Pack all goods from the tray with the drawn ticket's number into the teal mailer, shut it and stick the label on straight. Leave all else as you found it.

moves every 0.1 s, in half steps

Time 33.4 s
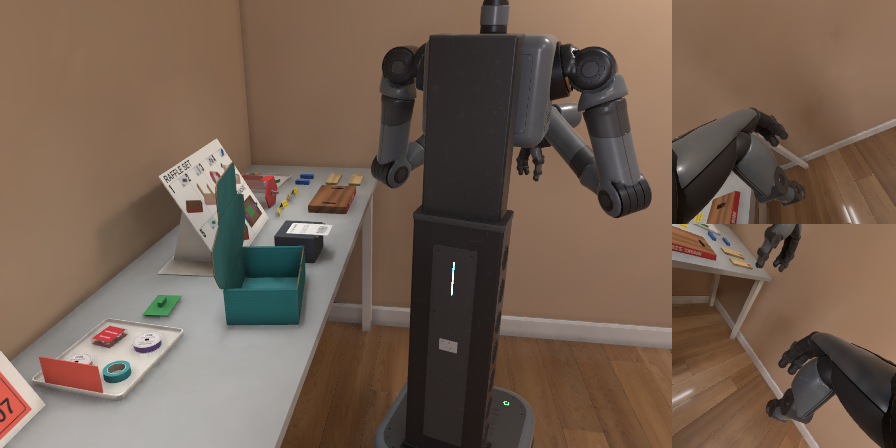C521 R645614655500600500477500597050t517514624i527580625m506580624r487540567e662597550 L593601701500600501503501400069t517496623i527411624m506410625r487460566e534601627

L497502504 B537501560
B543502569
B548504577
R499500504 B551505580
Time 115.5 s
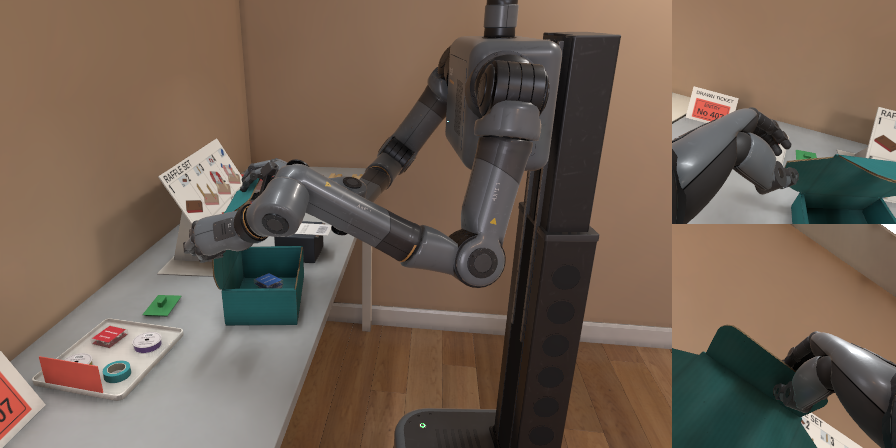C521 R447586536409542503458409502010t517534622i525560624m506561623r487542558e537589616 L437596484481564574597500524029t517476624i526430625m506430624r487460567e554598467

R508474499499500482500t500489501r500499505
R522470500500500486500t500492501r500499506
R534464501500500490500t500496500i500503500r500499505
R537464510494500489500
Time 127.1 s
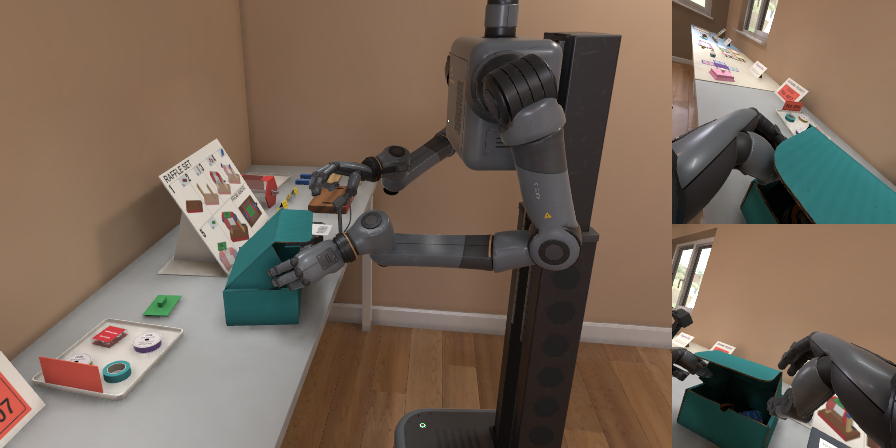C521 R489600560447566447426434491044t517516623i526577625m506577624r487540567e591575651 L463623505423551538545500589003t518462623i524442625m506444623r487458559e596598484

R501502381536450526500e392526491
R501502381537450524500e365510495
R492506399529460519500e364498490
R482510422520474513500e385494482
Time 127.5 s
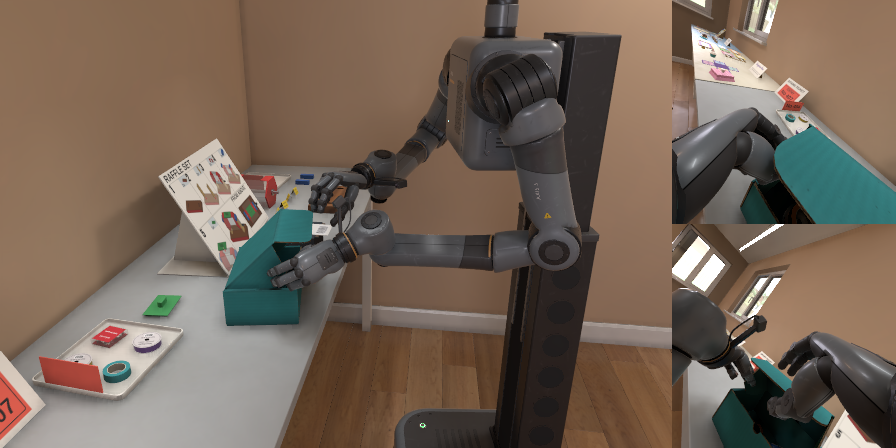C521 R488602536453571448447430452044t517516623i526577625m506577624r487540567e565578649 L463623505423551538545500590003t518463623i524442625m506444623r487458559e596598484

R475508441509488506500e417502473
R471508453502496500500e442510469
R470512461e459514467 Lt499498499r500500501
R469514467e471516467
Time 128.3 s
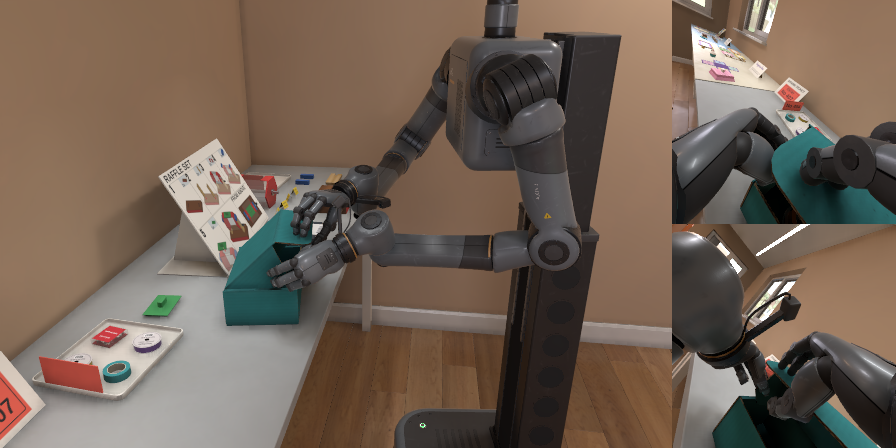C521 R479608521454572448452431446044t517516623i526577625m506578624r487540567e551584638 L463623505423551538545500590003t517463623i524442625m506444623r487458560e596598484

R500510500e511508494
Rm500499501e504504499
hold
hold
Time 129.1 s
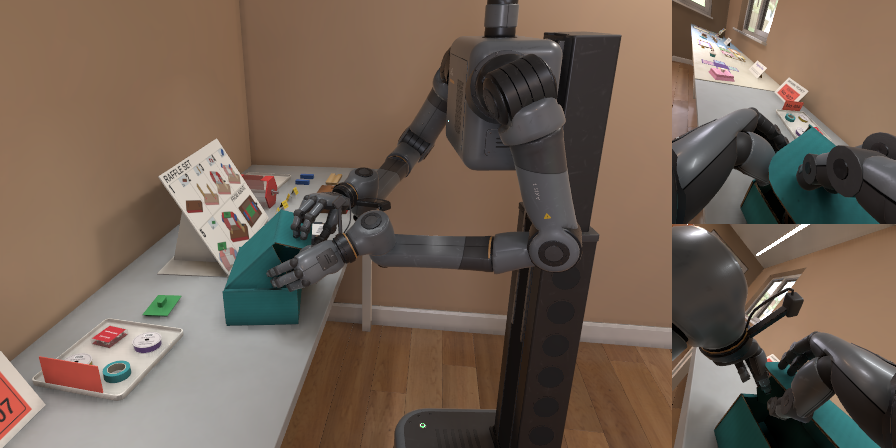C521 R479609521454572448452431446044t517516623i526577625m506577625r487540567e553586637 L463623505423551538545500589005t517464623i525441625m506444623r487458560e596598482

Lt500502500i500498500m500497500
L500500502t500503500i500497500m500497500
Lt500506500i501493500m500494501r500500501
Lt500514500i501489500m500488501r500501504
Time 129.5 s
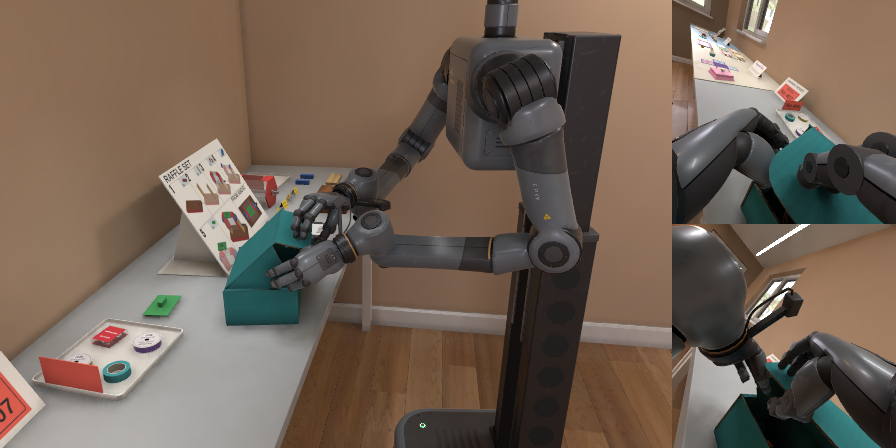C521 R479609521454572448452431446044t517516623i526577625m506577625r487540567e553586637 L463623505423551539545500589014t517468623i525436625m506438624r487458560e596598481

Lt500517500i501490500m500489501r500501505
Lt501515500m500492501r500501505
Rm500500499 Lt501510499
hold
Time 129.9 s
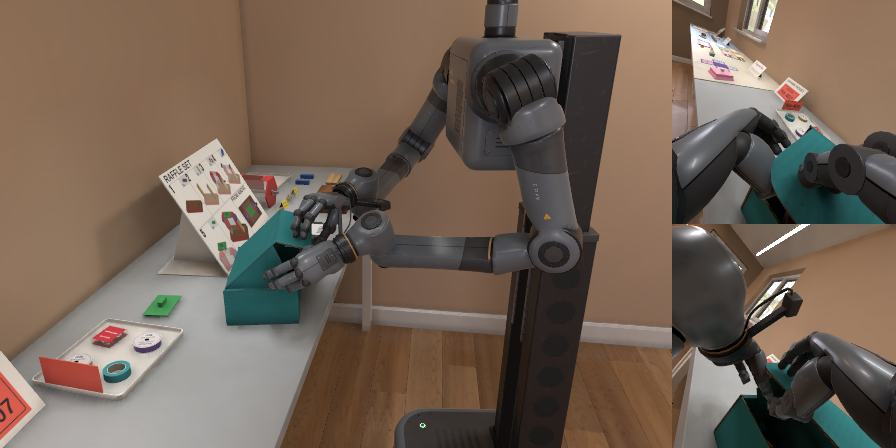C521 R479609522454572448452431446044t517516623i526577625m506577624r487540567e553586637 L463623505423551539545500589039t517484623i526428625m506429625r487459566e596598481

Lm500499500
L502498500t500500501e499500492
Rm500499501 Lt500498501e497500483
L502498498t500497501e495500481
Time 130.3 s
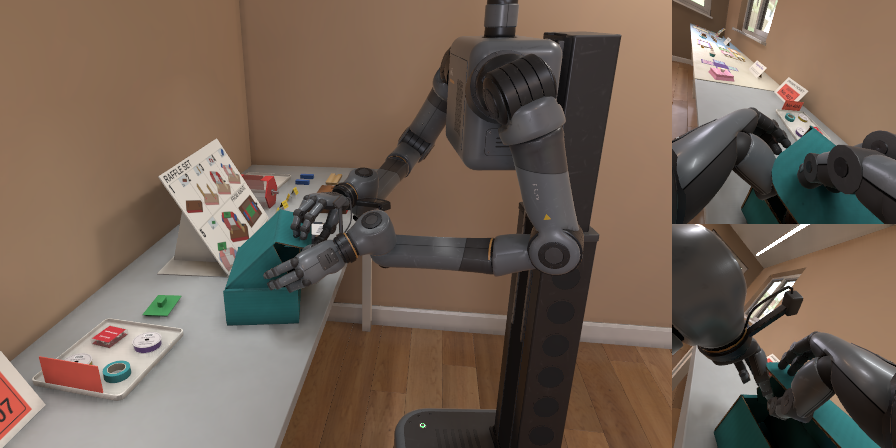C521 R479609522454572448452431446044t517516623i526577625m506577624r487540567e553586637 L463623505423551538545500589039t517484623i526428625m506428625r487459566e595598479

L502498498t500496501e495500481
L505498497t500496500e497498479
L507494495t500496500e501496478
L519486485e518490478
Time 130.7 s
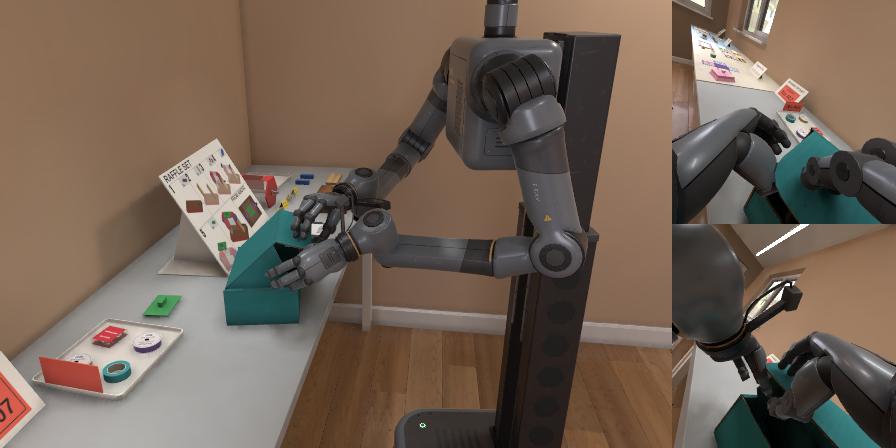C521 R479610522454572448452431446044t517516623i526577625m506577624r487540567e553586637 L464622504423551538545500589035t517479624i526428625m506428625r487459566e595597474

L532478475500502498500t500501500i500497500m500497500e534484477
L536474465503506494500e538480467
L529474458506510489500m500498500e530476452
L518474452507518481500t500504500i500496500m500496500e510470423
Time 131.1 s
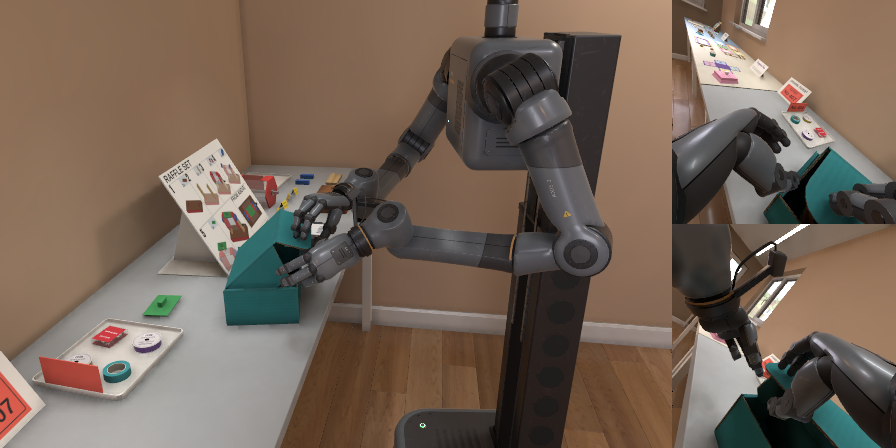C521 R479610522454572448452431446044t517516623i526577625m506577625r487540567e553586637 L472617496429555544550495587039t517481624i526425625m506425625r487459566e602593467

R500500498500502500500t500502500i500498500 L506476450508528473500t500502500i500498500m500498500e483462390
R501502496500508500500t500504500m500498500r500500499 L484478461511534467500t500507500i501494500m500493500e444456368
R501502492500516500500t500505500i500498500m500497500r500500497 L466482474514538464500t500501500i500500499m500500499e410444364
R502502490500520500500e492504489 L450488486514540462500t500506500i500495500m500495500e386434379
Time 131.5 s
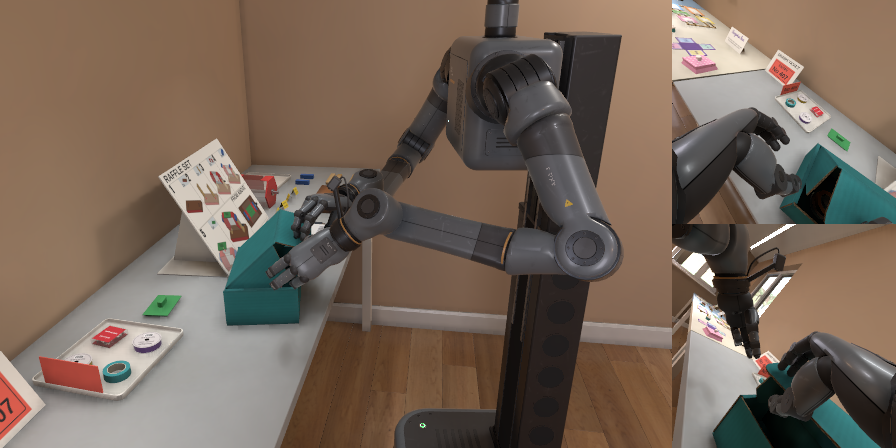C521 R480610521450572452448430451038t517520623i526575625m506576625r487540565e553586636 L468612488457564564566474570047t517485624i526422625m506421624r487459566e591584441

R502502490500522500500t500499500m500499500r500500501 L438492492514540462500t500508500i501492500m500493500
R502502490500524500500 L432494493513540459500t500503500i500497500m500497500e365434432
R504502490500528498500 L427494490513540457500t500506500i501495500m500495500e363458472
R504502488502528498500 L422494492515542456500t500502500i500498500m500498500e358474504
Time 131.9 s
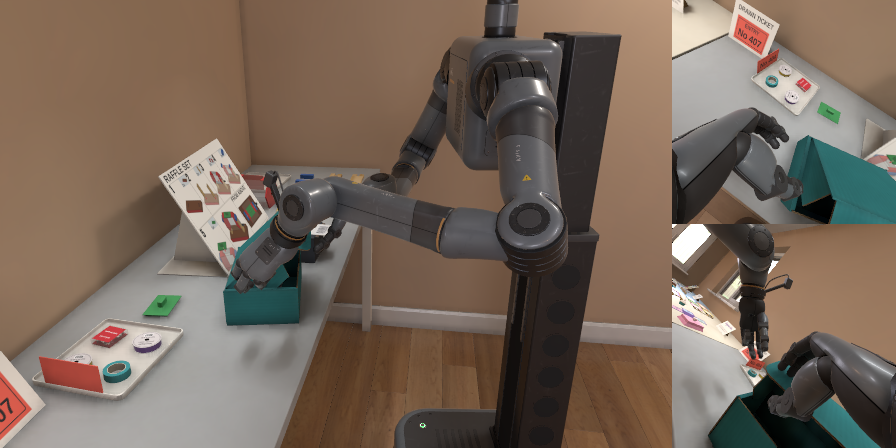C521 R480610519442572462439431461040t517519623i526575625m506575625r487540567e554590631 L454610487498563578572447545060t517492624i527415625m506415625r487459566e563571426

R504502486502530500500 L422506504517542458500t500508500i501492500m500492500e354484529
R504502486500530500500 L428522517514540460500t500502500i500497500m500497500e356492552
R504502490500524500500 L435534526512538463500t500507500i501493500m500493500
R501500492500516500500 L441536529511532469500t500510500i501491500m500490500
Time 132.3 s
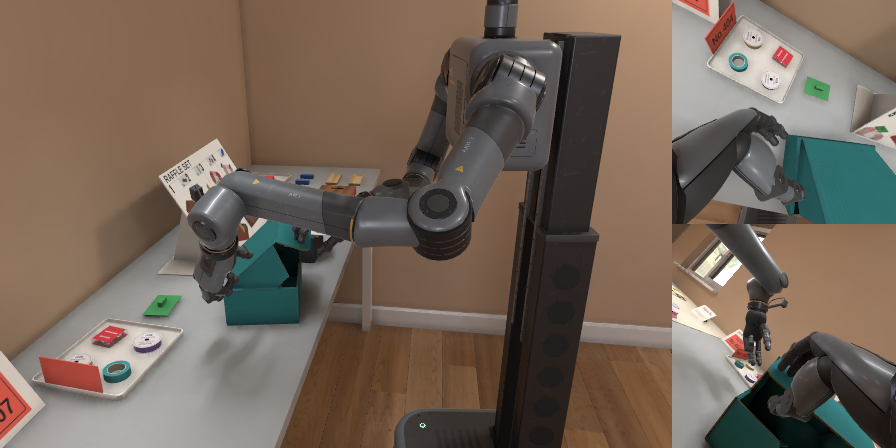C521 R480610517436572474433431473040t517519623i526575625m506576625r487540567e558596621 L441614491538548579563424517074t516498624i528408625m506408625r487459566e533569437

R501500496500510500500m500498499 L449534526510526475500t500512500i501489500m500489500
L460528520507520481500i501494500
L478516511502512488500i500498500
Rm500499500
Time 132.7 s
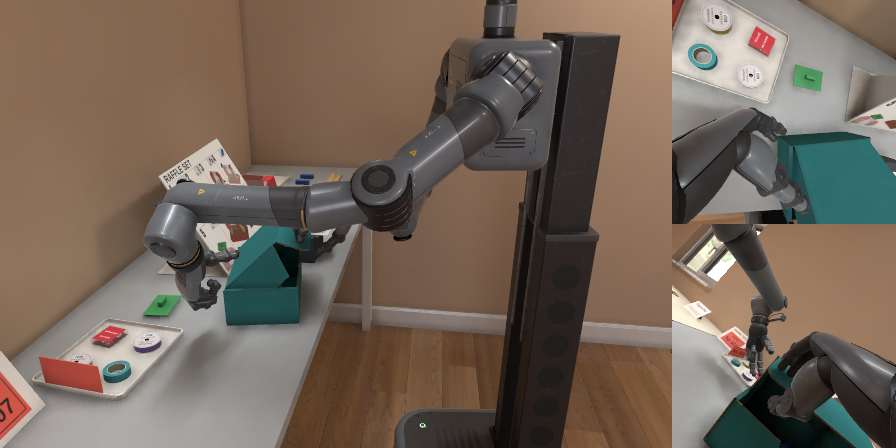C521 R480610517435572476432431476040t517519623i526575625m506575624r487540567e559597618 L434618495554539575554416504092t516508623i529399625m506399625r487459566e513564454

L500502498498500500500
L500502498
hold
hold
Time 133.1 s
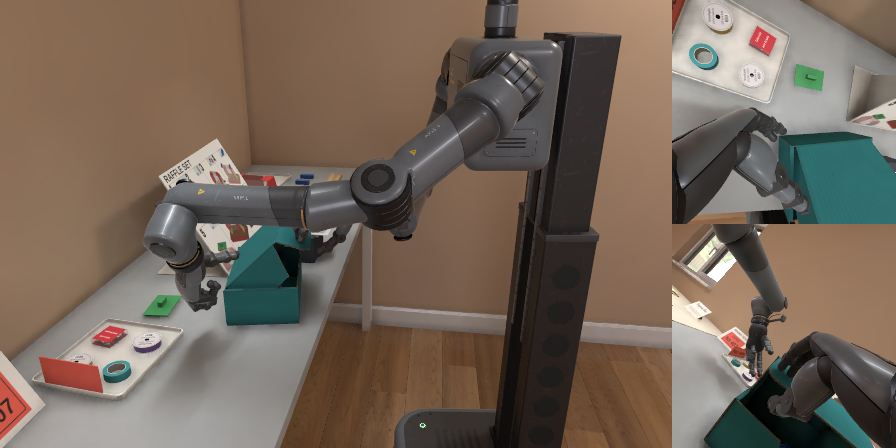C521 R481610517435572476432431476039t517519623i526575625m506575624r487540567e559597618 L435619495554539574554416505093t516508623i529399625m506399625r487459566e513564455

Rm500500501 L499502508
L499506516
R500500502 L497512530500498500500
R499500504 L495518542
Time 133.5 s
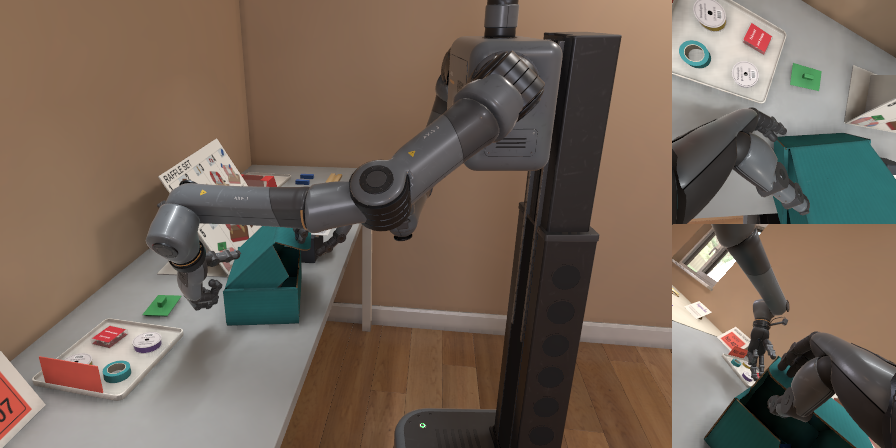C521 R481610517435572476432431475039t517519623i526575625m506575625r487540567e559597618 L434621500553539575554416505093t516508623i529399625m506399625r487459566e512565456

R499500504500498500500 L495520546500498498500
R499500504 L497518542
R499500504500498500500 L505516533500498500500
L511512522500498500500
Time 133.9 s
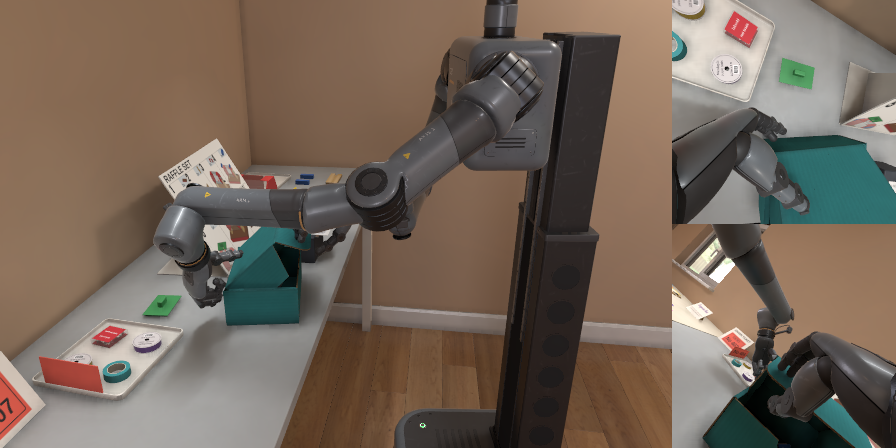C521 R481610518435572475433431474040t517519623i526575625m506575625r487540567e559596619 L434624508553539575553415506093t516508623i529399625m506399625r487459566e511567460

R500504502m500500499 L513510510
R498510502 L507506505
R496516501e493496503 L504504503
R494520501
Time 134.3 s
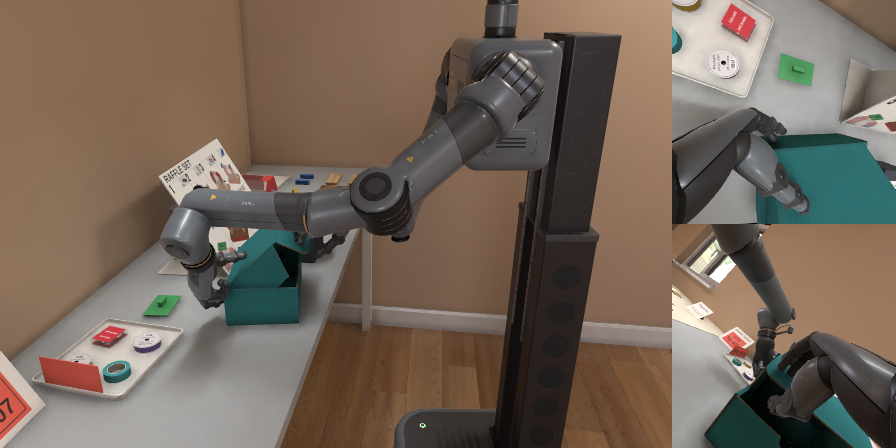C521 R480612518435572475433430474040t517519623i526575625m506576624r487540567e558596620 L436626509553539576553415506093t516508623i529399625m506399625r487459566e513568460

R492522501m500498500
R490526500
R486524500498500502500m500498500
R484524499497500506500
